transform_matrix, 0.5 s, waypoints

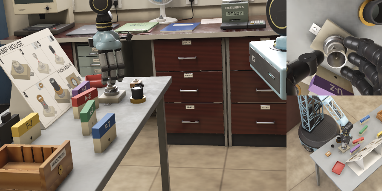R 637 -387 890, -1 0 -100, -30 95 1, 41, tips 0 -30 175, 30 24 177, 0 34 179, -30 24 177. Camera 493 1342 1337, 1 -96 -29, -100 1 -8
matrix: -0.952 -0.305 -0.010 0.637 -0.305 0.952 0.004 -0.387 0.008 0.007 -1.000 0.890; gripper: 0.041; thumb: 0.000 -0.030 0.175; index: 0.030 0.024 0.177; middle: 0.000 0.034 0.179; ring: -0.030 0.024 0.177

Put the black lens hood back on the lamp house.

matrix: -0.952 -0.305 -0.010 0.631 -0.305 0.952 0.004 -0.384 0.008 0.007 -1.000 0.905; gripper: 0.081; thumb: 0.000 -0.054 0.175; index: 0.030 0.050 0.178; middle: 0.000 0.054 0.178; ring: -0.030 0.050 0.178
